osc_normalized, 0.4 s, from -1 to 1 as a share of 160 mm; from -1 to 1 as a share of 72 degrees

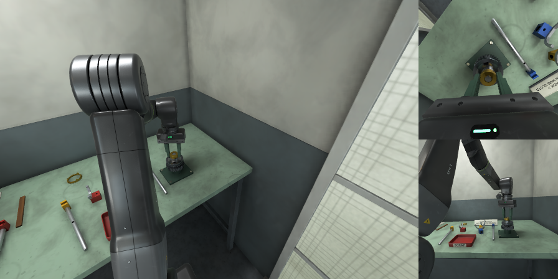R 523 -244 966, 0 0 -100, 51 86 0, 37. Base. Camera -92 -48 1470, 70 -44 -56, -53 -85 0

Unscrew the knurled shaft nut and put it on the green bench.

[-0.002, 0.001, 0.001, 0.000, 0.000, -0.014, 0.08, 0.000, 0.000, 0.000]
